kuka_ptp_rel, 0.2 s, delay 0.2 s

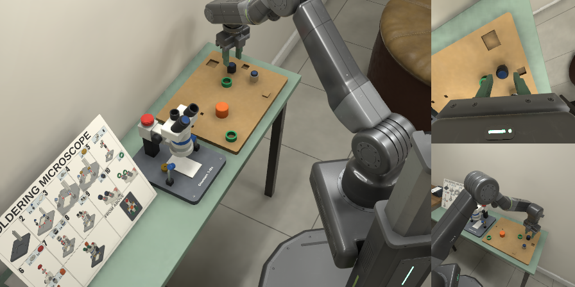R joints -31 62 57 0 60 -2, 648 283 60, 0 0 -100, 55 -84 0, 45. Torso joints 417. Base. Camera -688 505 1236, 63 -8 -77, -13 -99 -1

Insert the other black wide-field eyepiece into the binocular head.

PTP_REL {A1 -0.11, A2 0.25, A3 -0.20, A4 -0.24, A5 0.15, A6 0.22}
